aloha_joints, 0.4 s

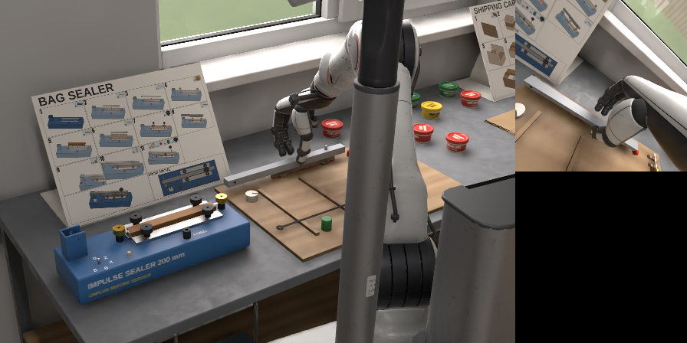R joints 21 29 90 24 37 -63, 734 -175 63, 0 0 -100, 99 14 0, 36, tips 21 38 176, 33 95 178, 9 95 178, -14 57 93, -31 55 84. Torso joints 388. Base. Camera -729 631 887, 80 -39 -47, -43 -90 1
[0.374, 0.506, 1.569, 0.414, 0.652, -1.097, 0.26, 0.021, 0.038, 0.176, 0.033, 0.095, 0.178, 0.009, 0.095, 0.178, -0.014, 0.057, 0.093, -0.031, 0.055, 0.084, 0.388, 0.000, 0.000, 0.000]

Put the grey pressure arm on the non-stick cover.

[0.375, 0.527, 1.586, 0.464, 0.614, -1.133, 0.26, 0.021, 0.038, 0.176, 0.033, 0.095, 0.178, 0.009, 0.095, 0.178, -0.014, 0.057, 0.094, -0.030, 0.055, 0.084, 0.389, 0.000, 0.000, 0.000]
